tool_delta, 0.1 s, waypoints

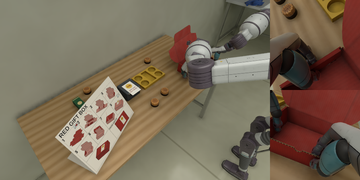R 544 862 1085, -19 96 -19, -71 -1 70, 0, tips 23 51 151, 31 68 153, 7 69 152. L 371 885 1014, 25 92 32, 68 -40 61, 7, tips 21 -49 150, 29 -76 153, 6 -76 151. Base. Camera 1697, -3 72 69, 100 4 0

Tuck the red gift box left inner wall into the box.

R495500510501499501500t502526488i498482492m500494497 L502500499498500500493t504473488i500524491m500504498 B500500500
